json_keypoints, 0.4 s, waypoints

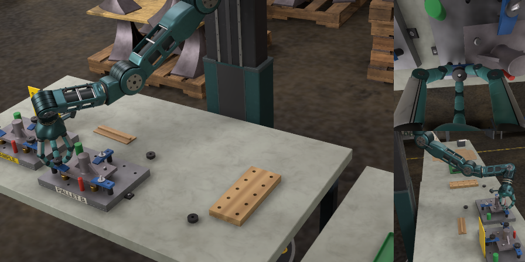R 550 -262 86, 0 0 -100, 57 82 0, 32, tips 0 -24 152, 19 11 151, -23 13 153. Base. Camera 1514 1021 1080, -68 -51 -52, -56 82 -8
{"arm": {"points": [550.4, -261.9, 206.2, 535.4, -283.5, 86.3, 565.3, -241.0, 86.2], "thumb": [0.0, -24.5, 151.7], "index": [19.3, 11.2, 151.3], "middle": [-22.5, 13.0, 153.5]}, "base": [0.0, 0.0, 0.000]}

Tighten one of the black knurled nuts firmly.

{"arm": {"points": [550.3, -261.8, 206.1, 533.0, -287.0, 86.2, 567.8, -237.8, 86.0], "thumb": [0.0, -28.5, 151.7], "index": [23.8, 13.8, 151.1], "middle": [-26.5, 15.0, 152.5]}}
